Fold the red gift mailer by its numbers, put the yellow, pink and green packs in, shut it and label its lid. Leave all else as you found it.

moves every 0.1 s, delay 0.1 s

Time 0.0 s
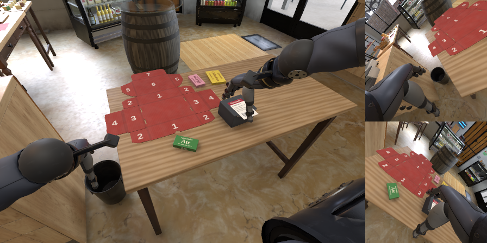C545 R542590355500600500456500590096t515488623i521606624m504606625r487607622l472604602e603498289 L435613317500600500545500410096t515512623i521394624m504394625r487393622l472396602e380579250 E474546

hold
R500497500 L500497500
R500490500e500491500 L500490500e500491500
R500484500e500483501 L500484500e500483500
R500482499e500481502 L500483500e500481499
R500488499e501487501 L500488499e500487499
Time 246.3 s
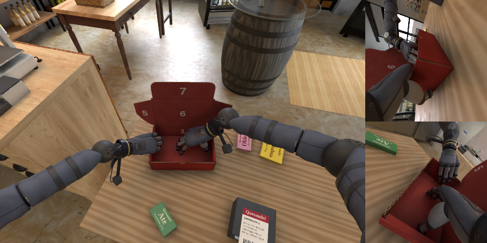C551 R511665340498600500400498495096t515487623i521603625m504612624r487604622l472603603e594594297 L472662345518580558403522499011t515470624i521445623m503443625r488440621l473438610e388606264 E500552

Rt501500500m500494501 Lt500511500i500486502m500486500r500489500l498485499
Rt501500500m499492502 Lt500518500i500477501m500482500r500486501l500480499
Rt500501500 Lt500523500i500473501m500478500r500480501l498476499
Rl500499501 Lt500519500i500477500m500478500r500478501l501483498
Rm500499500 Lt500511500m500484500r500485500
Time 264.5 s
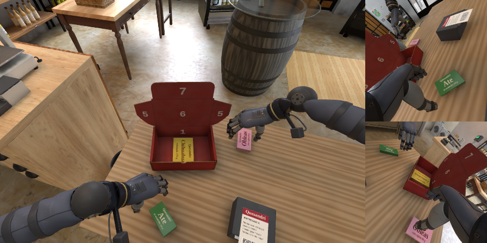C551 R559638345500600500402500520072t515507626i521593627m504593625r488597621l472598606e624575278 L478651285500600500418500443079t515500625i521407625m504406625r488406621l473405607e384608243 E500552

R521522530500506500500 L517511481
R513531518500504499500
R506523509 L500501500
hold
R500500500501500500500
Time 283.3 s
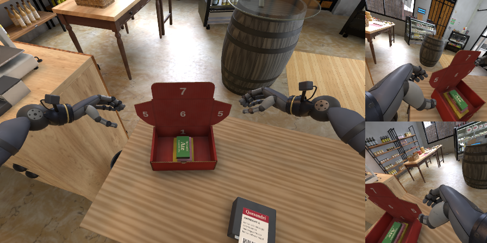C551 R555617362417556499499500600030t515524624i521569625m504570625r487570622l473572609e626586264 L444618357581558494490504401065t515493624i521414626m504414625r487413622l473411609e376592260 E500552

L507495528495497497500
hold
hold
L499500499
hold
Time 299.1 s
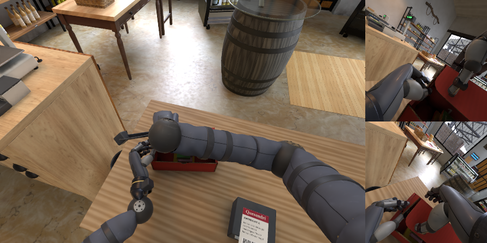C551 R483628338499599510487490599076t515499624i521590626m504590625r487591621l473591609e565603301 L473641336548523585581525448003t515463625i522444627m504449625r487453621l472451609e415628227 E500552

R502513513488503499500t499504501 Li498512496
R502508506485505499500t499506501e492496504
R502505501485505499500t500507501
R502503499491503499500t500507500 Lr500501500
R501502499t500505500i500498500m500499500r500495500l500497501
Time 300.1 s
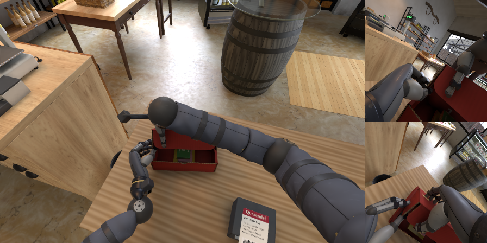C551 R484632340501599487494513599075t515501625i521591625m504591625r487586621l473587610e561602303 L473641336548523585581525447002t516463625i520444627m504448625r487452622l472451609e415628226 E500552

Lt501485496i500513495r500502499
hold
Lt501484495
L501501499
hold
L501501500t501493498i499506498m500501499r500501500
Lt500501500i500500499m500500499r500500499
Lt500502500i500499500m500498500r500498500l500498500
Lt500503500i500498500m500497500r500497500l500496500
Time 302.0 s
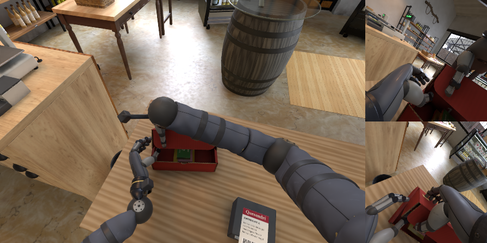C551 R484632340501599487494513599074t515501625i521591625m504590625r487586621l473587610e561602302 L473641335548524584581525447029t515475624i521431625m504432625r487431621l472429609e415627226 E500552

L493497478499502501500
Rt501506501i499495501 L481495478499505502500
L468493484498508503500
L458491492497511504500
L463491501496514505500e443460510
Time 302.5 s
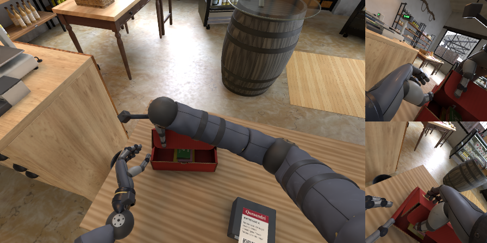C551 R484632340501599487494513599074t515502625i521591626m504590625r487586621l473587610e561602303 L460639325556529577573526437028t515475624i521431625m504432625r487431621l472429609e396616220 E500552

L475491510495515506500
L485491515495516507500
L488491516495516507500e473472516
R501506497504500500500 L489491515495516507500e479475514
R501512492511500500500 L489491515495516507500e480475516
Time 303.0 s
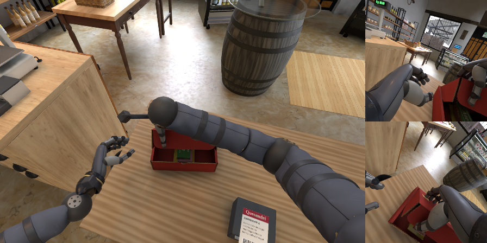C551 R484632340501599490494510599073t515501625i521590626m504589625r487586621l473587610e561602302 L452634331572543554548527416028t515475624i521431625m504432625r487431621l472429609e377599229 E500552

R502516489515500501500 L489492515495516507500e481474520
R502517488515500501500 L489492516495516507500e482472523
R502519488515500501500 L489491516495516507500e484470526
R501521487516500501500 L490491516495516507500e486468529
R501517489512500500500 L491492515495516506500
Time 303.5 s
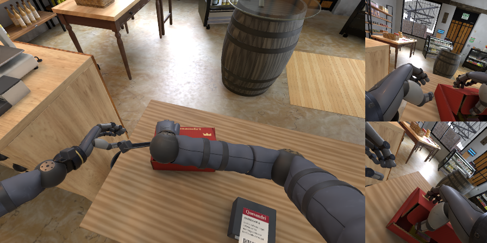C551 R484640335499598520494480598073t516502625i521591626m504590625r487586621l473587610e567608296 L446630338578557526516522404028t515474624i521431625m504432625r487431621l472429609e368583242 E500552

R501510494 L491492515495514506500
Rt500504500i500495500 L491493512496511505500
L494496507498506503500
hold
hold
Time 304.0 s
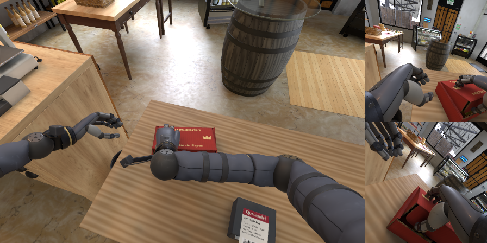C551 R484642334499597525494475597075t516501625i521591625m504591625r487586621l473587610e567609295 L443628342577563510499517401028t515474624i521431625m504432625r487431621l472429609e365573252 E500552

hold
hold
hold
Rt499505500 L501499501
hold
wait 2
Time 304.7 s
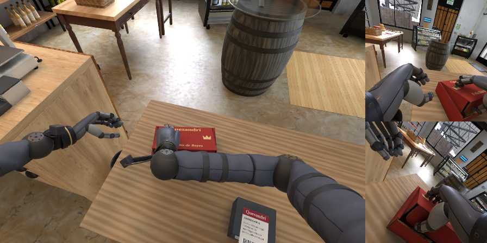C551 R484642334499597525494475597075t516501625i521591625m504591625r487586621l473587610e567609295 L443628343577563510499517402028t515474624i521431625m504432625r487431621l472429609e365573252 E500552

R504504500493501500500t499503500i500497500m500497500l499502499
R507506501487501500500t500501500i500499500m500499500l500501500
R506506500489500499500t500499500i500502500m500501500r500501500
R504506499494500499500t500499500i500503500m499502500r500503500l500503499
R503508495500501500500t500498500i500504500m499503500r500504500l500504499
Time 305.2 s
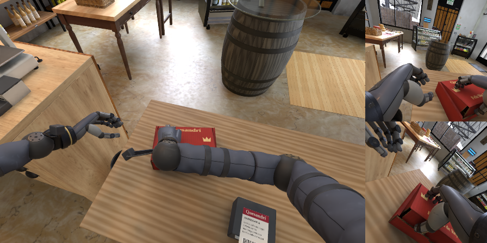C551 R485643334499599513494487599080t516498624i522593625m505594624r487587621l473588610e567609295 L443628343577563510499517402028t515474624i521431625m504432625r487431621l472429609e365573252 E500552

R502511491504501500500t500496500i500506500m499505500r500508500l500507498
R502513486508500500500t500491499i499511499m499510501r500516500l500510496
R502514484511500500500t499493499i499509499m499509501l500509496e504508491
R501516486511500501500m500506501r500509500l499508496e503507491
R501518489509500501500i499500500m500501501
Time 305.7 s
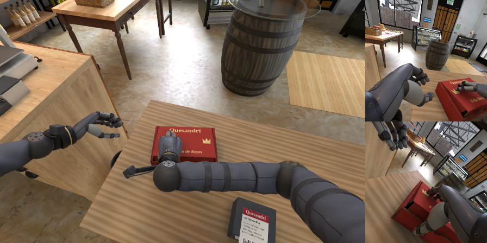C551 R485648328499596529495471595096t515490623i521609623m504610624r487605621l473600605e569613291 L443628343577563510499517402028t515474624i521431625m504432625r487431621l472429609e365573252 E500552

R501518492507500501500i499497500m500497501
R500515494505500500500i499495501m500495501r501500500 L500500500
R500509496503500500500i499494501m500493501
Ri500492503m500492502
R500503498i500489504m500491502
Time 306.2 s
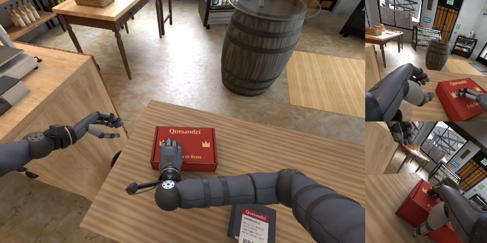C551 R486653327498592538495462592096t515490623i520606623m504610625r488605621l473601604e569615288 L443628343577563510499517402028t515474624i521431625m504432625r487431621l472429609e365573252 E500552

Ri500488504m500490502
Ri500489503m500490501
R500504498i500489503m500490501
R501494497t500513501i500487502m500489500r500491500l500492504
R503475494t500516501i501486501m500487500r500487500l500489505e502495506
R512466491501502500500t500514501m500488500r500487500l500489504e506494506
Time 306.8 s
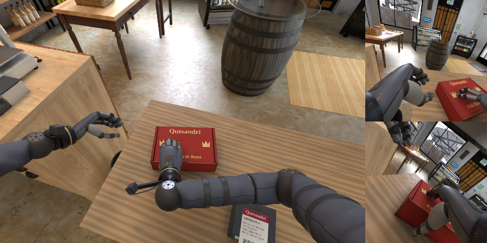C551 R486651326498592538495462592085t515496624i520594627m504599625r488600621l472597606e570614289 L443628343577563510499517401028t515474624i521431625m504432625r487431621l472429609e365573252 E500552

R525471487505505499500t500512500i500495499m500488500r500487500l500488502e514496500
R537482484508507499500t500514500i500493499m500488500r500487500l500487500e522501491
R542488482509508499500t500513500i500491499m500488500r499488500l500489500e527510476
R543491481509508499500t500511500i500490500m500488500r499488500l500489500e528517462
R543492481509509499500t500509500i500488500m500488500r500488500l500495500e528517454
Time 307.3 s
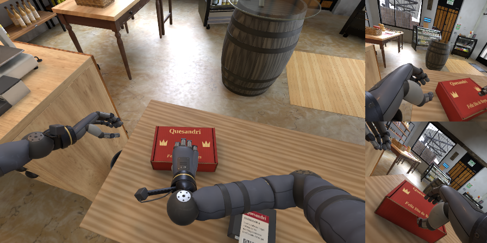C551 R503638318504587548504452587048t515517625i521581625m504580625r487580621l473577609e581617280 L443628343577563510499517401028t515474624i521431625m504432625r487431621l472429609e365573252 E500552

R543492482510509498500t500500499i500495500m500496500r500495500l500499500e528514451
R543492482510509498500t500503499i500497499m500499499r500496500l500499500e529510448
R543493481510508498500t500501500i500496500m500496500r500497500l500498500e528505446
R543493481510508498500t500503500r500497500e528500446
R543492482510509498500t500503500i500496500e526495446
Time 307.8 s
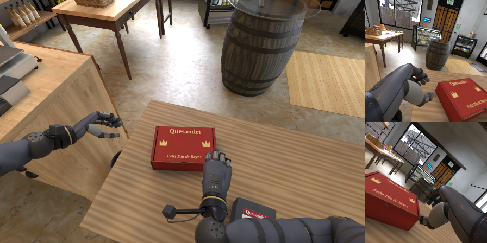C551 R526634309515578561516437576033t515523624i521571625m504571625r487570621l473572609e597621252 L443628343577563510499517401028t515474624i521431625m504432625r487431621l472429609e365573252 E500552

R542491482510509499500t500503500m500500499e524490447
R532494486508506499500t501508499i500496499m500499499e518490460
R516497493504503499500t500501500i500499500m500499500e509495481
Rt500504499i500497500m500498500
Rt500496501i500502501m500500501
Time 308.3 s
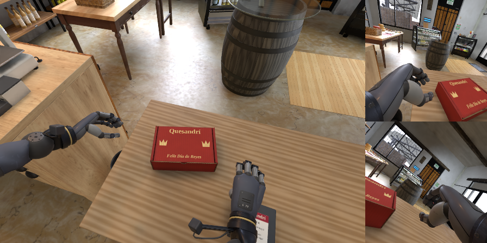C551 R542630303523569568522428566024t515528624i521567625m504568625r487569621l473571609e605618236 L443627343577563510499517402028t515474624i521431625m504432625r487431621l472429609e365573252 E500552

Rt500497501
Ri500502500
hold
L500499499
hold
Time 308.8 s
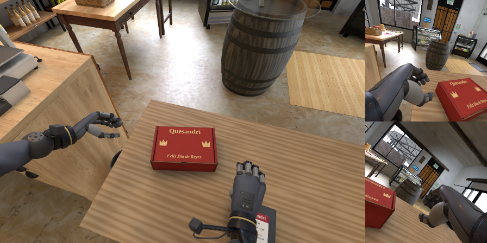C551 R542630303523569568522428566028t515526625i521568625m504568626r487569621l473571609e605618236 L443628343577563510499517402028t515474624i521431625m504432625r487431621l472429609e365573252 E500552

hold
hold
B497500500
B488500500
R500500499 B476500500
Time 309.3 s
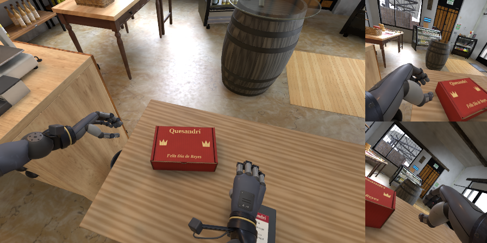C552 R542630302523570568522428566028t515526625i521568625m504568626r487569621l473571609e605618234 L443628342577563510499517401028t515474624i521431625m504432625r487431621l472429609e365572250 E500552

B463500500
B453500500
L500498496 B445500500
B440500500
B437500499
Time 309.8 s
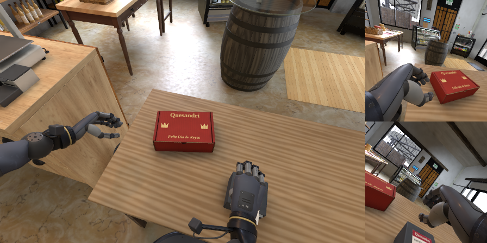C551 R542630303523569568522428566028t515526625i521568625m504568626r487569621l473571609e605618236 L443627342577563510499517401028t515474624i521431625m504432625r487431621l472429609e365573252 E500552

B438500499
B441500499
B447500500
B456500500
B467500500
